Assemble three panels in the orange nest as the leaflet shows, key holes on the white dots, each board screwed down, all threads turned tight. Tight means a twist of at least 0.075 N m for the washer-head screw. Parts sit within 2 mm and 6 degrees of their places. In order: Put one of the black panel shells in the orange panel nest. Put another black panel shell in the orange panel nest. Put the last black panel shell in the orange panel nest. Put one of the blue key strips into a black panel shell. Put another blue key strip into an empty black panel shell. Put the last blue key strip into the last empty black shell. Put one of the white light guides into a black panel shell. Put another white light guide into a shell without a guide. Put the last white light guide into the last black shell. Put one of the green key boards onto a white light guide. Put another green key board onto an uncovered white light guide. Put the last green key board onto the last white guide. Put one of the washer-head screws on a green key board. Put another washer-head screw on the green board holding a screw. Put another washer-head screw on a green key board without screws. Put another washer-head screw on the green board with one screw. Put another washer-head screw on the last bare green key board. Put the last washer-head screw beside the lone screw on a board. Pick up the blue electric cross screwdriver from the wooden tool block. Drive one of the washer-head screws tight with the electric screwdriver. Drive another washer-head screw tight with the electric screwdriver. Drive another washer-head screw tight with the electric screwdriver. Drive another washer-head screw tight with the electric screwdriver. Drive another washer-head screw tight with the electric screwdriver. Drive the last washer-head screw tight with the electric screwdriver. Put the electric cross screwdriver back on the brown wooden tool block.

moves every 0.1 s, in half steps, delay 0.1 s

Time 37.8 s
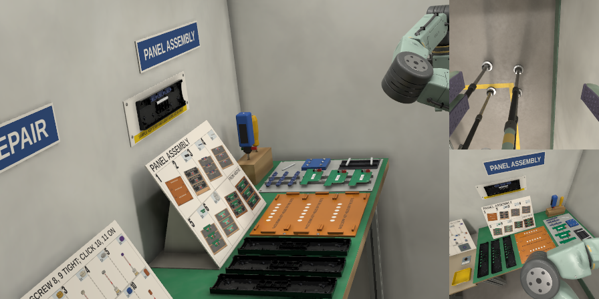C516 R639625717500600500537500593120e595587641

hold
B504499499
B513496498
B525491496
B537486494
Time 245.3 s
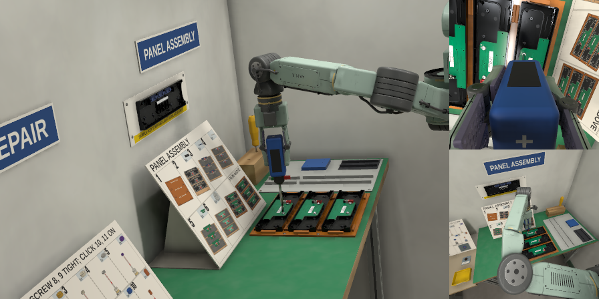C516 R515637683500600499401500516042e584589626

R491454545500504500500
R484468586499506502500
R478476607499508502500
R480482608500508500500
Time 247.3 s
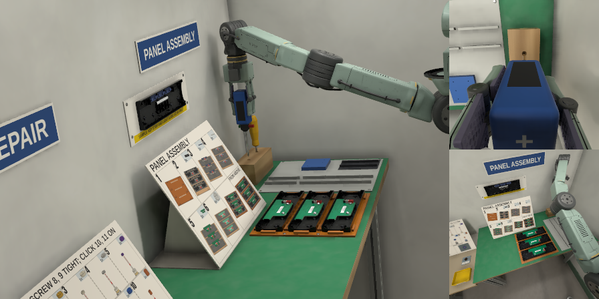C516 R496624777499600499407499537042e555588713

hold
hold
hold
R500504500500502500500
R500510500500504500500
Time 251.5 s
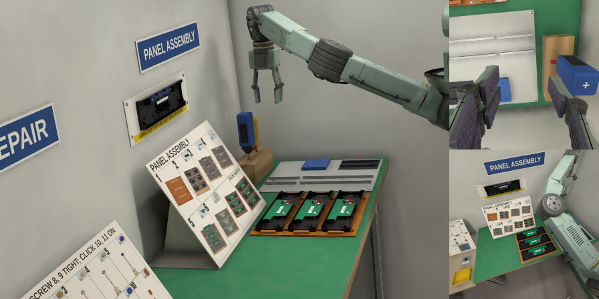C516 R518613762498600499408498540056e557578685

hold
hold
R500502500
hold
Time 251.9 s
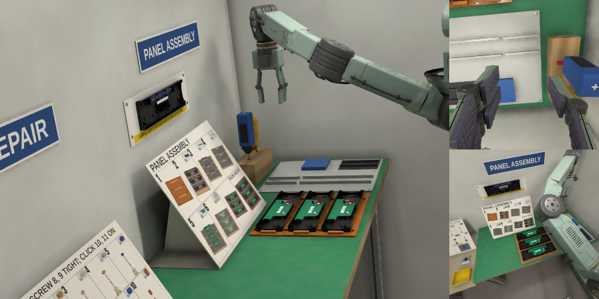C516 R520613761498600499408499540056e558578683

hold
hold
hold
hold
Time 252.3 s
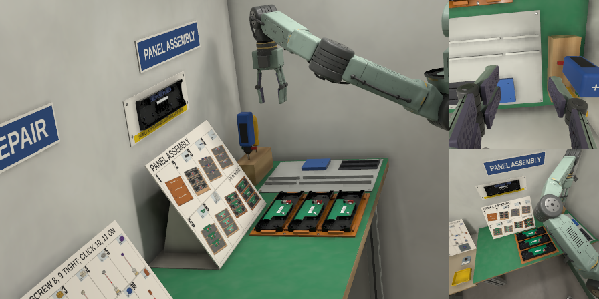C516 R520613761499600499408499540056e558578683

hold
hold
hold
hold
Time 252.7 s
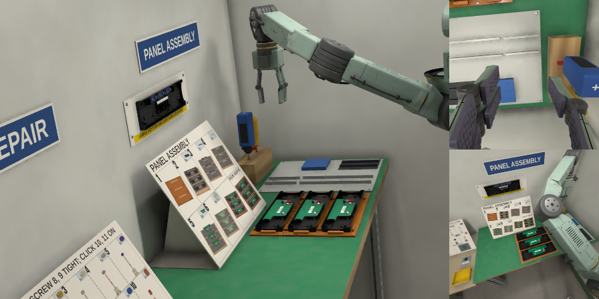C516 R520613761499600499408499540056e558578683

done
